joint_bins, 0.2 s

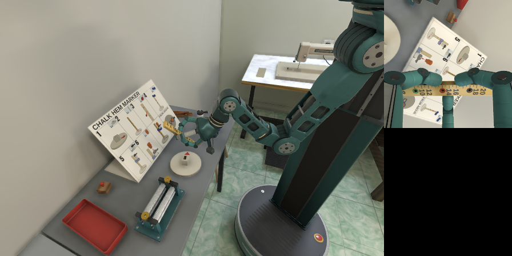R joints 44 14 121 4 -109 4, 454 -343 978, 68 -61 -41, 24 -34 91, 26, tips 0 -20 136, 18 10 136, -21 12 136. Torso joints 665. Base. Camera 716 137 1462, -44 -64 -63, -80 60 -5

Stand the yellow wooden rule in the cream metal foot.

135 119 137 144 148 143 19 128 128 128 128 128 128 127 128 129 128 128 128 128
